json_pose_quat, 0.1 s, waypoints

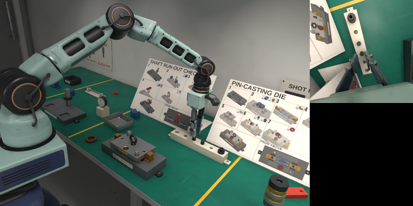R 623 -161 79, 0 0 -100, -99 -13 0, 26. Base. Camera -105 -682 601, 62 66 -42, 75 -67 5
{"arm": {"position": [0.623, -0.161, 0.079], "rotation": [0.000, 0.750, -0.661, 0.000], "gripper": 0.026}, "base": [0.000, 0.000, 0.000]}

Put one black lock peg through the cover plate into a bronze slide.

{"arm": {"position": [0.623, -0.161, 0.069], "rotation": [-0.005, 0.751, -0.660, 0.000]}}
